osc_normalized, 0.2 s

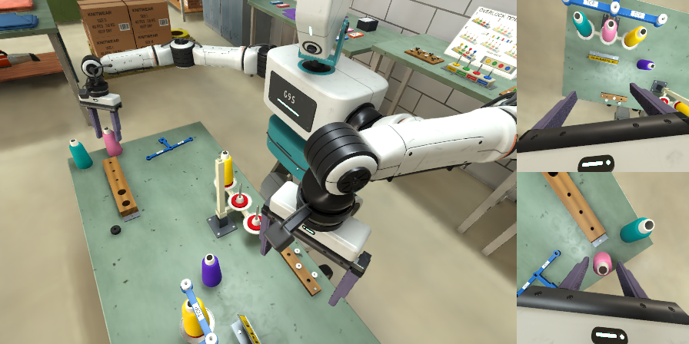R 602 -481 815, 12 13 -98, 74 -68 0, 66. L 409 390 1048, 0 0 -100, 34 -94 0, 128. Base. Camera 610 525 1499, -42 -58 -70, -84 53 6

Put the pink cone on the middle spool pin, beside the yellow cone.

[0.001, 0.001, -0.003, 0.000, 0.000, 0.000, 0.59, 0.000, 0.000, 0.000, 0.000, 0.000, 0.000, -1.00, 0.000, 0.000, 0.000]
